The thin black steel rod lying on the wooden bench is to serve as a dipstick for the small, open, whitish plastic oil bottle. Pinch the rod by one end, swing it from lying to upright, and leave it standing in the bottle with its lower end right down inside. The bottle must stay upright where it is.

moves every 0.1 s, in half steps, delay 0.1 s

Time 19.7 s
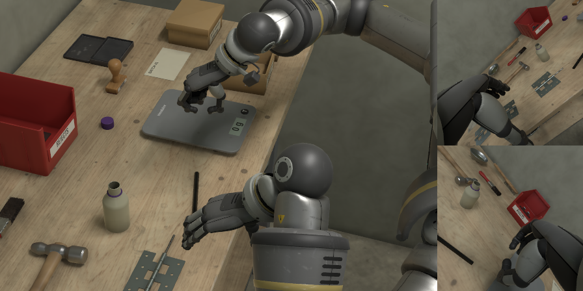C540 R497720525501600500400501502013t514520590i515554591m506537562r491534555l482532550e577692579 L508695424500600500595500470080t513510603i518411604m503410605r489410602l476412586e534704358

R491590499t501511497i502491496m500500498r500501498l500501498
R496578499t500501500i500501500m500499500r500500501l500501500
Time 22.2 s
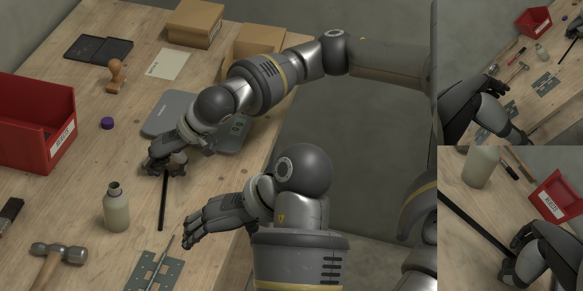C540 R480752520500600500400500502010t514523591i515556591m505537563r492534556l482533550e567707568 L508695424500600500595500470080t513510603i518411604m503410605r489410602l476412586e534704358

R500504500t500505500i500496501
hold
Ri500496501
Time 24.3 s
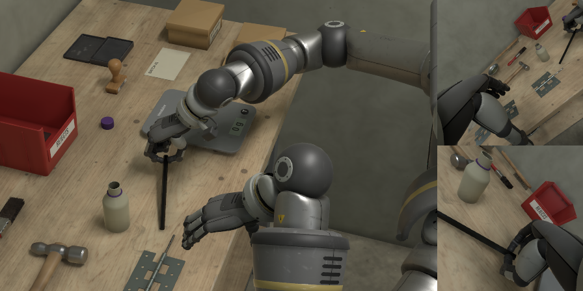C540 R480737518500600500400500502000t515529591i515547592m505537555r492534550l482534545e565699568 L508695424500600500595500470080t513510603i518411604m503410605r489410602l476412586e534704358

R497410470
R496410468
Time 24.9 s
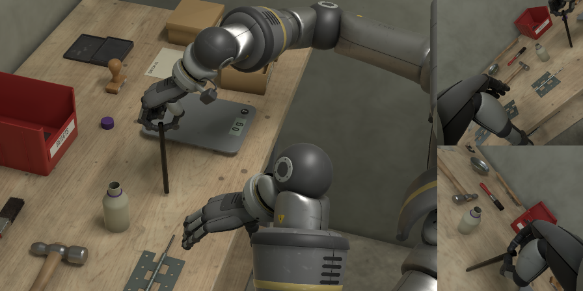C540 R479709508500600500400500502000t514529591i515547592m505538554r492535548l482535544e556685561 L508695424500600500595500470080t513510603i518411604m503410605r489410602l476412586e534704358

R486418455
R482420457
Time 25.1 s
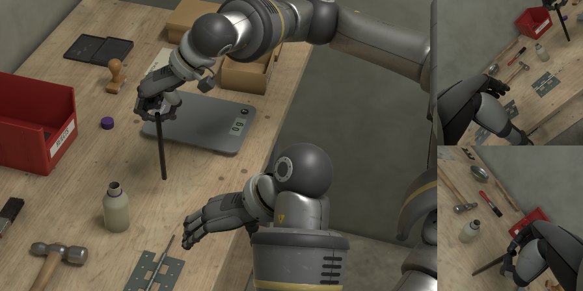C540 R477700503500600500400500502000t514529591i515547592m505538554r492535548l482535544e552679557 L508695424500600500595500470080t513510603i518411604m503410605r489410602l476412586e534704358

R481430462
R479442468
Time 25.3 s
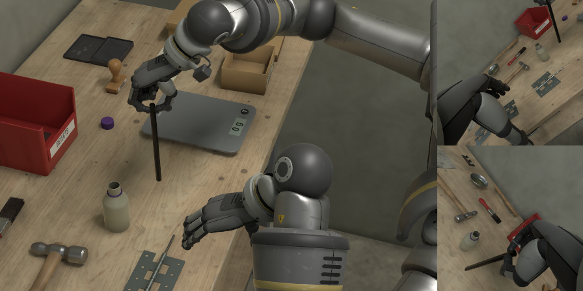C540 R475692499500600500400500502000t514529591i515547592m505538554r492535548l482535544e549674552 L508695424500600500595500470080t513510603i518411604m503410605r489410602l476412586e534704358

R482458477
R486474485
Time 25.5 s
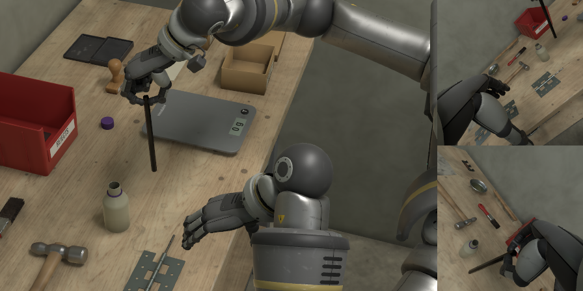C540 R473686495501600500400501502000t514529591i515547592m505538554r492535548l482535544e547671548 L508695424500600500595500470080t513510603i518411604m503410605r489410602l476412586e534704358

R492488494
hold
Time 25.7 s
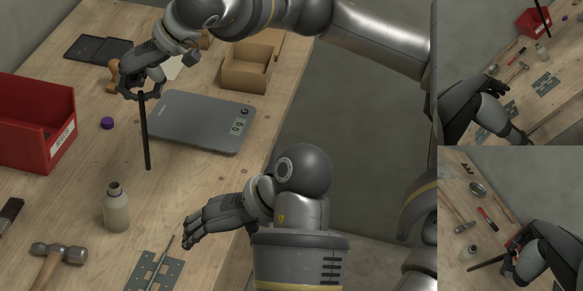C540 R472684494501600500400501502000t514529591i515547592m505538554r492535548l482535544e547670547 L508695424500600500595500470080t513510603i518411604m503410605r489410602l476412586e534704358

hold
hold
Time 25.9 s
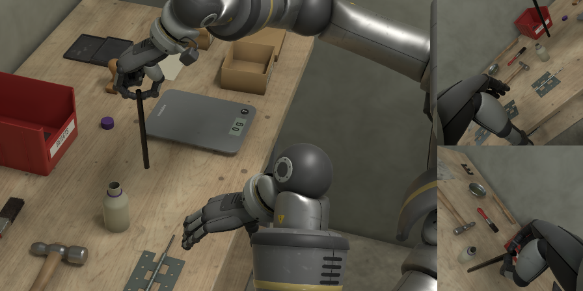C540 R472684494501600500400501502000t514529591i515547592m505538554r492535548l482535544e547670547 L508695424500600500595500470080t513510603i518411604m503410605r489410602l476412586e534704358

R494500495502502501500t501507497i502492495
R484500488503502502500t502512494i503488492
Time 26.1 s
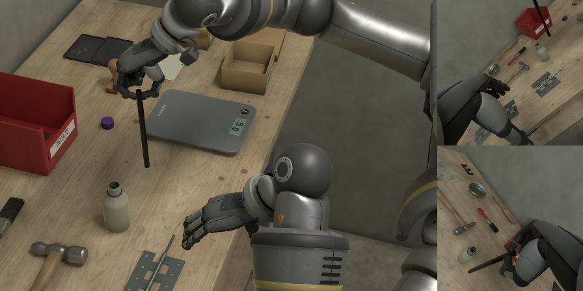C540 R472684494500600500400500502000t514529591i515547592m505538554r492535548l482535544e546670546 L508695424500600500595500470080t513510603i518411604m503410605r489410602l476412586e534704358

R471500479505500504500t502513493i503488491m500500499
R461502475505500506500i502487491r500501499l500500499
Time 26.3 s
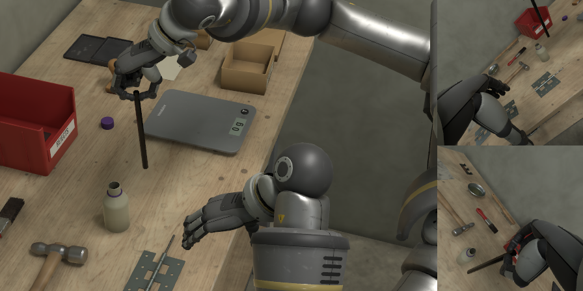C540 R469684492499600501400499503000t515530591i516547592m505538554r492535548l482535544e545669543 L508695424500600500595500470080t513510603i518411604m503410605r489410602l476412586e534704358

R458506472505500506500
R463508476505500504500m500500499
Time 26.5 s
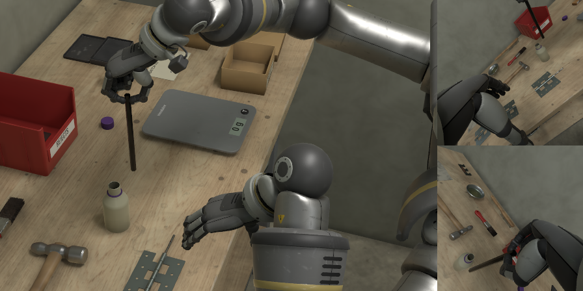C540 R465684490497600503400497503000t515530591i516546592m505538553r492536548l482535543e543668538 L508695424500600500595500470080t513510603i518411604m503410605r489410602l476412586e534704358

R472510480505500504500
R481512486
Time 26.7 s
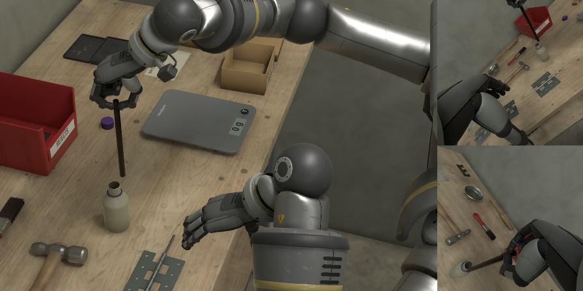C540 R461685487496600505400496503000t515530591i516546592m505538553r492536547l481535543e542668534 L508695424500600500595500470080t513510603i518411604m503410605r489410602l476412586e534704358

R487512493
R494510495
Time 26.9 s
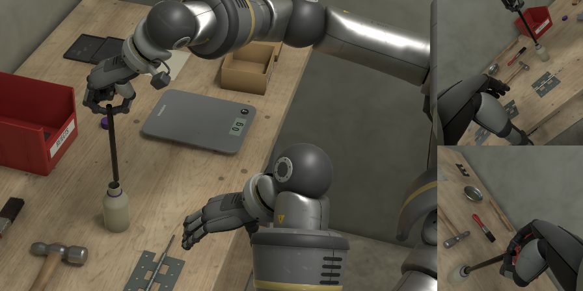C540 R459686486495600506400495502000t515530591i516546592m505538553r492536547l481535543e541669533 L508695424500600500595500470080t513510603i518411604m503410605r489410602l476412586e534704358

R498508499
R500506500
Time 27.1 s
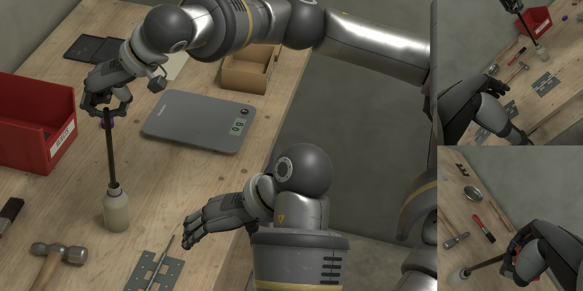C540 R459687486495600506400495502000t515530591i516546592m505538553r492536547l481535543e541669533 L508695424500600500595500470080t513510603i518411604m503410605r489410602l476412586e534704358

hold
hold
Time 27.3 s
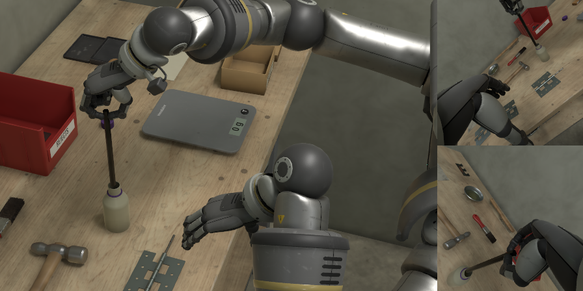C540 R459688486495600506400495502000t515530591i516546592m505538553r492536547l481535543e541669533 L508695424500600500595500470080t513510603i518411604m503410605r489410602l476412586e534704358

hold
R500500503
R501502506
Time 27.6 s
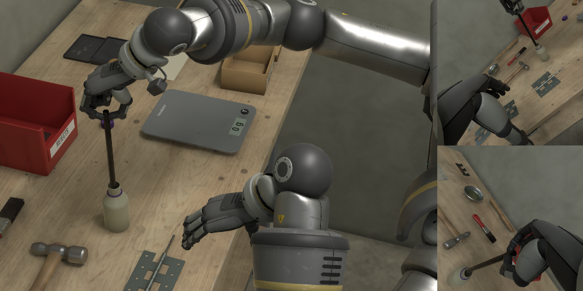C540 R459688486495600506400495502000t515530591i516546592m505538553r492536547l481535543e541669533 L508695424500600500595500470080t513510603i518411604m503410605r489410602l476412586e534704358

R501506506
R499508504
